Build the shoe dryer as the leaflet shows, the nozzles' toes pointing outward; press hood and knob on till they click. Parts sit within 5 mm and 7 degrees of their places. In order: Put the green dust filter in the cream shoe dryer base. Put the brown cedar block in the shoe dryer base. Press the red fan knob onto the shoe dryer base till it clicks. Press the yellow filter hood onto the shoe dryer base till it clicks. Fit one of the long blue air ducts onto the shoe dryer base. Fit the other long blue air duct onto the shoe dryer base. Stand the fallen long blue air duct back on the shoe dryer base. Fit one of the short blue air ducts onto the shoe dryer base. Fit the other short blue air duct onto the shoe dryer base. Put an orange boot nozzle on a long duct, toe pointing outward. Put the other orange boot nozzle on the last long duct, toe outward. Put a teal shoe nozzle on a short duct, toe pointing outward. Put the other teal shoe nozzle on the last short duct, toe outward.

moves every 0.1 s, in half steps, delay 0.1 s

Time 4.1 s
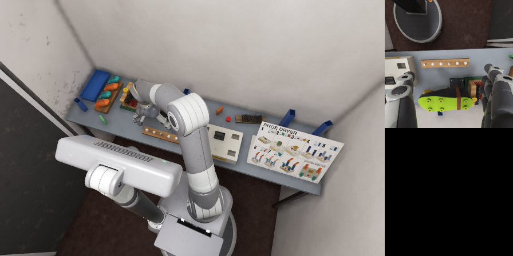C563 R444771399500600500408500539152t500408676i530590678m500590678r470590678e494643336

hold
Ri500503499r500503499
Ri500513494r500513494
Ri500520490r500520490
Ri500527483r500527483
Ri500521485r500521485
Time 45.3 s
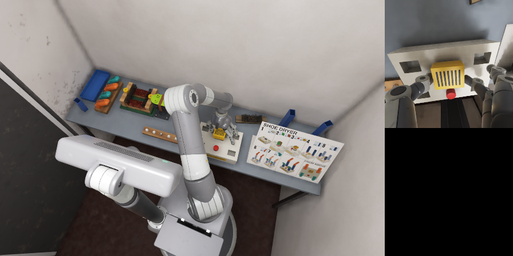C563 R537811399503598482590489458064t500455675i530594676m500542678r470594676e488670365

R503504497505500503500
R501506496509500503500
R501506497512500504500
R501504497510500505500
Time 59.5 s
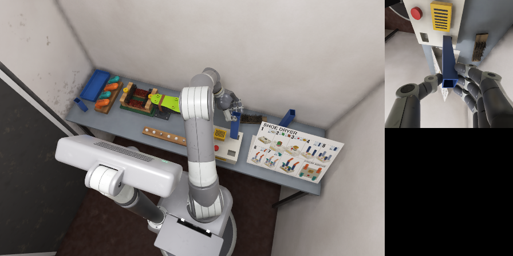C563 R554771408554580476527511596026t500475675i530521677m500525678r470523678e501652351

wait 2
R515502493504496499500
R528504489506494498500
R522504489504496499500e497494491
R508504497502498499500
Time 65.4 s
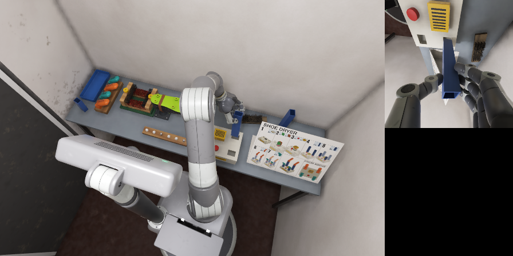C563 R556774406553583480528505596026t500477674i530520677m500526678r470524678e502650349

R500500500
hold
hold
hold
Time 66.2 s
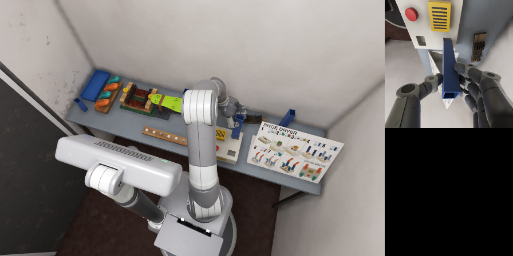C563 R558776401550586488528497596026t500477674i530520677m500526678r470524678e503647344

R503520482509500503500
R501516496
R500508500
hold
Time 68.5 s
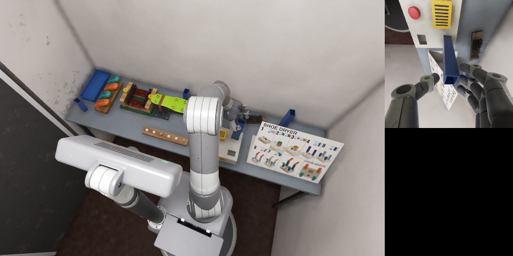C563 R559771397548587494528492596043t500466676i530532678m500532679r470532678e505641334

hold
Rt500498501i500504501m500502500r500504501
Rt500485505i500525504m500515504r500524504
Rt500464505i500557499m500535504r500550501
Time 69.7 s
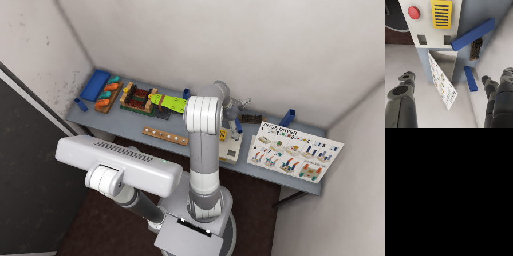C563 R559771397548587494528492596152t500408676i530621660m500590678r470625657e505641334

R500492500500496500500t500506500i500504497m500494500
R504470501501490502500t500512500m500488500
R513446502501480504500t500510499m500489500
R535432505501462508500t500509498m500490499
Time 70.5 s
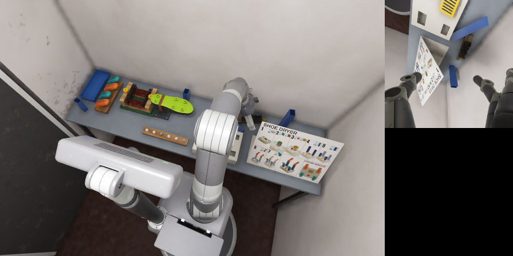C563 R572755401539591512487492599119t500425676i530625657m500568678r470625657e513635318

R570506521498458507500t500508500m500488500
R573512518498460507500t500508500m500488500
R573516518498460507500t500509499m500488500
R574520520498458507500t500509500m500488500
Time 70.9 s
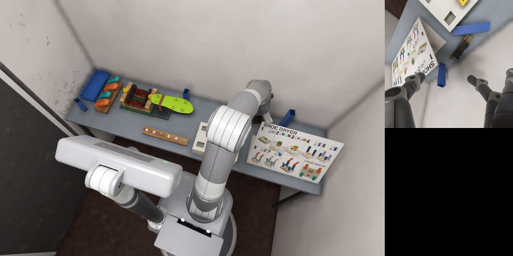C563 R587757405529593521457493590096t500433676i530625657m500553678r470625657e521636321

R576524521497456505500t500509500m500488500
R579524522496456506500t500510500m500488500
R587526526494452506500t500510500m500490500
R596530529494448506500t500510500m500495500
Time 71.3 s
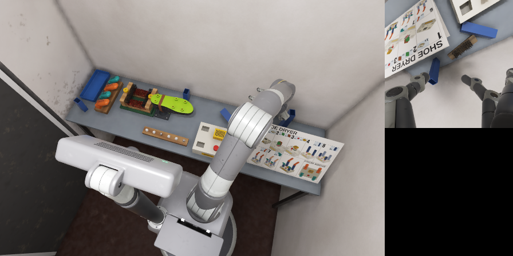C563 R604762410517595525430494571071t500444676i530625657m500538678r470625657e537642327

R600534528494446506500t500511500m500497500
R600536528493444504500t500512500
R594538528492446503500t500512500
R587542528492452503500t500503499i500499501m500494499
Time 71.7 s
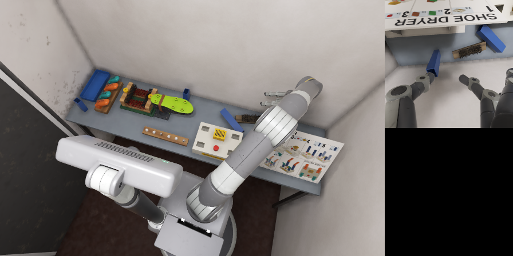C563 R625769416502597523407494536054t500456676i530625657m500534678r470625657e561658334

R576542525494458500500t500511497i500495505m500480494r500497503
R554544516497470499500t500502500i500499500m500498500r500499500
R528540510499484498500t500511499i500497503m500491498r500498502
R512522504t500500501i500503497m500511503r500502498
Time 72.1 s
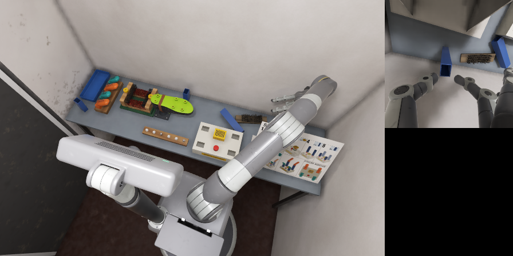C563 R639779421495598518401493510037t500464675i530622659m500524676r470622659e576679341

Rt500500501
hold
Rr500503497
Ri500503497
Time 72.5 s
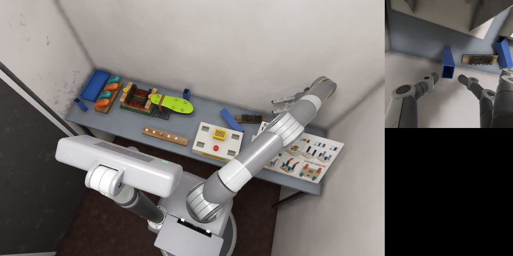C563 R640781421496598518401494509044t500465676i530620661m500532678r470622660e578682342

Ri500503497
Ri500503497
Ri500503497
Ri500503497
Ri500503497
Ri500503497
R500504500i500504496
R500520500500508500500
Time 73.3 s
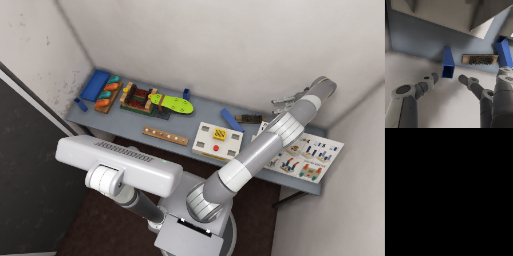C563 R640781421496598518401494509045t500465676i530616665m500533678r470622659e577682342

R502536499500514500500i500506495
R499542498
R499540498
R500522500i500505496
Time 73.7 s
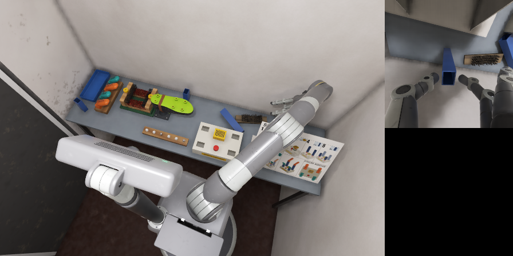C563 R640789421497598518401494515045t500465676i530618663m500533678r470622659e578684343

R500506500i500505496
Ri500505496
Ri500504496
Rt500505500m500495500r500503497
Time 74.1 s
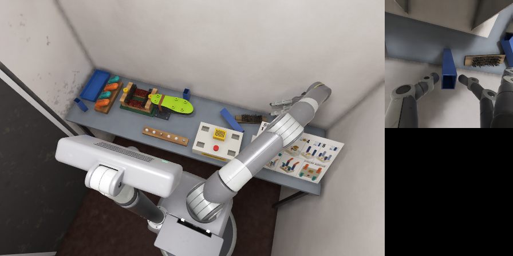C563 R640790421497598518401494515045t500465676i530622659m500533678r470622659e579685343

Rt500512500m500488500
Rt500512500m500488500
Rt500505499i500500501m500494498r500502498
Rt500513495i500495505m500479492r500499500
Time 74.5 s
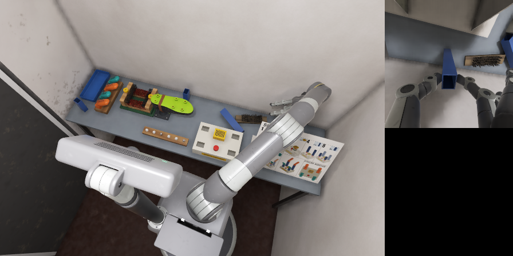C563 R640790421497598518401494515028t500473676i530624657m500525679r470621660e579685343

Rt500523490i500493506m500464483r500497503
R500494500t500528487i500491508m500459478r500494504
R496470499500502500500t500529487i500491507m500457478r500494504
R483446499500508500500i500493505r500493505
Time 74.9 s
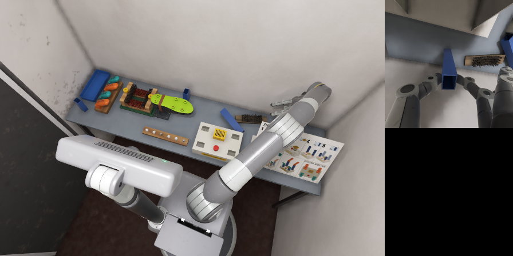C563 R640789421497598518401494515025t500475675i530615665m500523677r470615665e579685343

R449430500501518497500r500492505
R418430500501530496500i500496503r500492505
R394440499501538496500i500495503r500492505
R384458500499542496500i500497502r500492504
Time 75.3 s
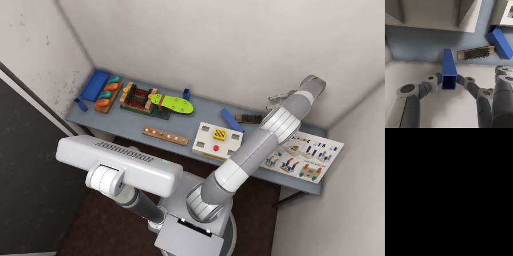C563 R628775421503598519405496532025t500475675i530609669m500523677r470606671e569670340

R382470499499544496500e396428503
R378476500499544496500i500498501
R375478499499544496500i500498501r500496502
R376482501499546496500
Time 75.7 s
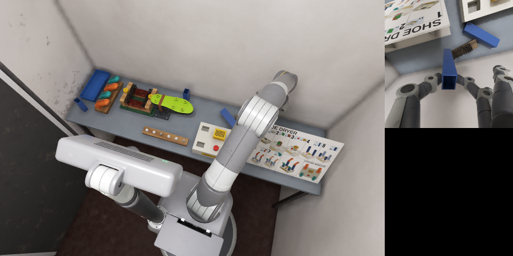C563 R601769421512598517421499562025t500475675i530605672m500523677r470598675e547653339

R378482500497546497500i500498501r500496501
R378482500496546495500
R378482500496546495500i500497501
R377482503496546495500
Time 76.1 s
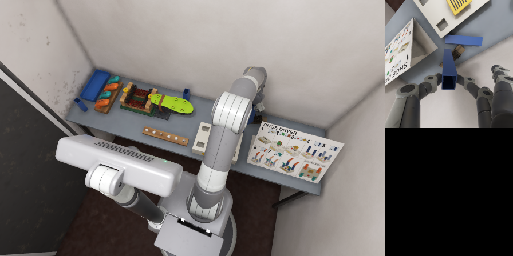C563 R574765421521597511447502585025t500475675i530603673m500523677r470594676e526645338

R377482503495546497500i500497501
R379482502495546497500i500495502
R380484502494546496500
R377488503494546496500i500495502
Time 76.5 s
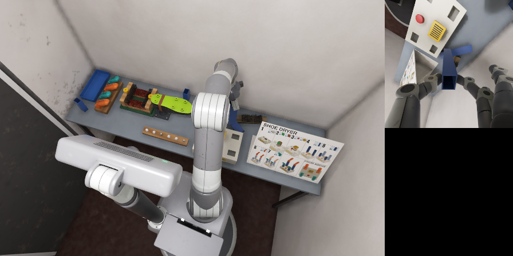C563 R548761421526597500480505598025t500475675i530598675m500523677r470594676e511643338

R377494503495546497500
R381504504495544497500
R389524503493542498500
R406540502494536500500
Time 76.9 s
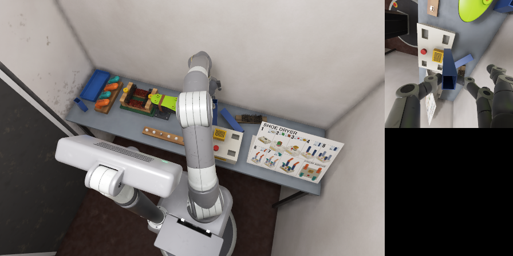C563 R521761421527596488515508599025t500475675i530595676m500523677r470594676e499646342

R444550502498522501500
R477548499e480522523
R497528499501502502500
R500508500
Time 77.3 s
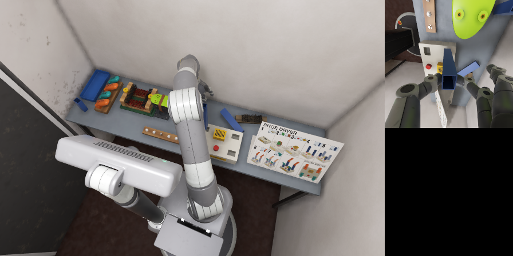C563 R510771421525595483529510595025t500475675i530594676m500523677r470594676e492652349

hold
hold
hold
hold
hold
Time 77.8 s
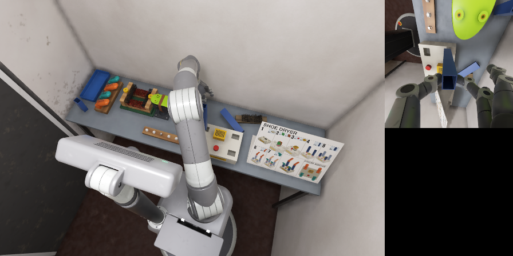C563 R510771421524595483529510595025t500475675i530594676m500523677r470594676e492653349

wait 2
R513502496500498500500
R525504492
R519504494
R508504497
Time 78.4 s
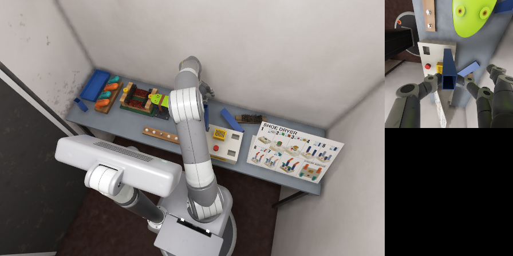C563 R513772421524595483528510596025t500475675i530594676m500523677r470594676e493652349

R500506500
R498508501
hold
R499502503
